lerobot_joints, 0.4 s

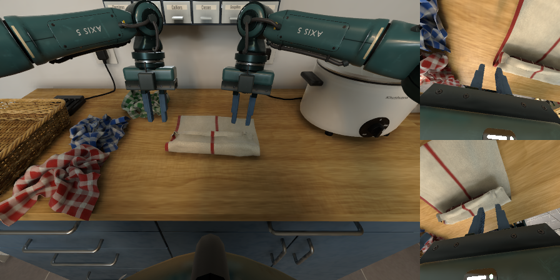R joints 105 20 -97 73 -63 98 -111, 489 -80 993, -23 6 -97, -27 -96 0, 25. L joints 107 25 -99 73 -65 102 -131, 497 137 995, -23 1 -97, 1 -100 -1, 25. Torso joints 325. Base. Head 0 42. Camera 113 0 1259, 74 0 -67, 0 -100 0
{"right_j1.pos": 105.1, "right_j2.pos": 20.1, "right_j3.pos": -96.8, "right_j4.pos": 72.8, "right_j5.pos": -63.3, "right_j6.pos": 98.1, "right_j7.pos": -111.2, "right_grip.pos": 22, "left_j1.pos": 106.7, "left_j2.pos": 25.1, "left_j3.pos": -99.4, "left_j4.pos": 73.3, "left_j5.pos": -65.2, "left_j6.pos": 101.6, "left_j7.pos": -131.2, "left_grip.pos": 22, "t1.pos": 324.7, "forward.pos": 0.0, "left.pos": 0.0, "turn_left.pos": 0.0, "pan.pos": 0.1, "tilt.pos": 42.0}

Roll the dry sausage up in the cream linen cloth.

{"right_j1.pos": 107.2, "right_j2.pos": 22.0, "right_j3.pos": -96.6, "right_j4.pos": 79.1, "right_j5.pos": -64.5, "right_j6.pos": 94.9, "right_j7.pos": -103.1, "right_grip.pos": 22, "left_j1.pos": 108.5, "left_j2.pos": 29.8, "left_j3.pos": -98.8, "left_j4.pos": 80.6, "left_j5.pos": -66.7, "left_j6.pos": 99.5, "left_j7.pos": -128.7, "left_grip.pos": 22, "t1.pos": 324.7, "forward.pos": 0.0, "left.pos": -0.2, "turn_left.pos": 0.0, "pan.pos": 0.1, "tilt.pos": 42.0}
